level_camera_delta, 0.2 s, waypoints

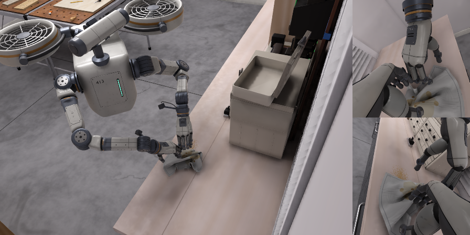R -133 1130 904, 5 100 3, 84 -6 54, 55, tips 15 12 124, 21 82 125, 5 81 125, -12 82 122, -28 85 109. L -65 1087 955, 0 100 -4, 0 4 100, 55, tips 15 -12 125, 20 -82 125, 4 -82 125, -12 -83 122, -27 -86 110. Camera 1207, -6 69 72, 100 9 0

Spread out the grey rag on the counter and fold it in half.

R505503502500500499505t500498500i500502500m500503500r500503500l500501500 L485534533498495501505t500502500i501498500m500498500r500498500l500499499
